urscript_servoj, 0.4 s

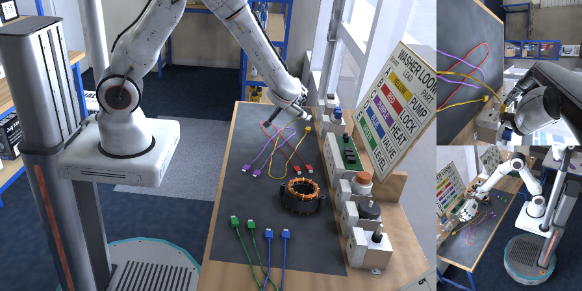R joints -14 28 117 -67 -57 -5, 618 326 971, 68 37 -64, -44 90 5, 4, tips 21 49 176, 23 84 178, 10 64 89, -15 61 79, -31 59 72. Torso joints 573. Base. Camera 434 -894 1555, -9 85 -52, 99 12 3
servoj([-0.2490, 0.4824, 2.0361, -1.1660, -0.9903, -0.0842])
rq_move(248)
set_thumb([0.021, 0.049, 0.176])
set_index([0.023, 0.084, 0.178])
set_middle([0.010, 0.064, 0.089])
set_ring([-0.015, 0.061, 0.079])
set_little([-0.031, 0.059, 0.072])
set_torso([0.573])
set_base([0.000, 0.000, 0.0000])

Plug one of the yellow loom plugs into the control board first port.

servoj([-0.2679, 0.3991, 2.1935, -0.8170, -0.8147, -0.3263])
rq_move(255)
set_thumb([0.024, 0.071, 0.168])
set_index([0.026, 0.062, 0.170])
set_base([0.000, 0.000, 0.0001])
